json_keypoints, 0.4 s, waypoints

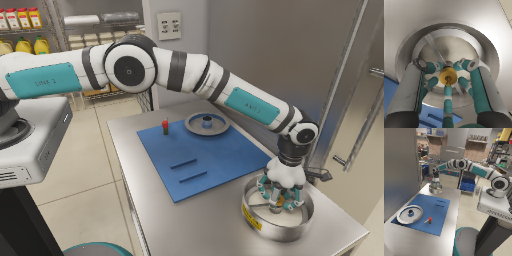R 770 -143 886, -1 0 -100, -100 -8 1, 45, tips 0 -30 147, 29 -9 147, 18 25 146, -18 25 146, -29 -9 146. Base. Camera 422 -547 1435, 17 82 -54, 98 -21 0
{"arm": {"points": [770.6, -143.5, 1006.2, 802.5, -140.9, 886.0, 737.3, -145.8, 886.4], "thumb": [0.0, -30.2, 146.6], "index": [29.5, -9.4, 146.5], "middle": [18.1, 25.3, 146.3], "ring": [-18.0, 24.8, 146.4], "little": [-29.1, -9.0, 146.2]}, "base": [0.0, 0.0, 0.000]}

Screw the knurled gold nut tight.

{"arm": {"points": [770.3, -143.8, 1006.0, 793.4, -120.6, 886.0, 746.5, -166.0, 886.0], "thumb": [0.0, -30.8, 146.8], "index": [29.6, -9.2, 146.8], "middle": [18.0, 25.3, 146.2], "ring": [-17.9, 24.5, 146.2], "little": [-29.3, -9.2, 146.2]}, "base": [-0.2, 0.5, 0.000]}
